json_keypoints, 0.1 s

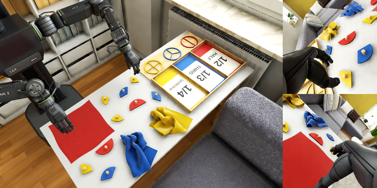R 568 -17 130, 0 0 -100, 100 0 0, 81, tips 13 -10 103, 18 89 104, 3 90 105, -11 90 102, -24 88 86. L 523 423 92, 0 0 -100, -100 0 0, 39, tips 13 -14 104, 20 -65 105, 5 -65 105, -8 -34 55, -18 -33 50. Base. Camera 1140 -32 926, -45 37 -81, 68 73 -5
{"right": {"points": [568.6, -16.7, 250.1, 518.1, -16.8, 130.1, 618.7, -16.8, 130.0], "thumb": [12.5, -10.3, 103.3], "index": [17.8, 89.0, 104.3], "middle": [3.3, 89.6, 105.3], "ring": [-10.6, 89.9, 102.2], "little": [-23.7, 87.8, 85.8]}, "left": {"points": [523.4, 422.7, 211.9, 493.7, 423.1, 91.9, 552.9, 423.1, 91.9], "thumb": [12.7, -13.7, 104.4], "index": [19.8, -65.5, 105.3], "middle": [5.2, -65.5, 105.0], "ring": [-8.5, -34.2, 55.3], "little": [-17.6, -33.3, 49.7]}, "base": [0.0, 0.0, 0.000]}

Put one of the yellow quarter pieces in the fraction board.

{"right": {"points": [568.4, -16.8, 250.0, 518.1, -16.7, 130.0, 618.7, -16.8, 130.0]}, "left": {"points": [523.8, 422.7, 207.8, 497.8, 423.2, 87.8, 549.7, 423.1, 87.8], "thumb": [12.7, -18.7, 104.4], "index": [19.8, -60.4, 105.3], "middle": [5.2, -60.5, 105.0], "ring": [-8.5, -34.3, 55.0], "little": [-17.4, -33.4, 49.5]}}
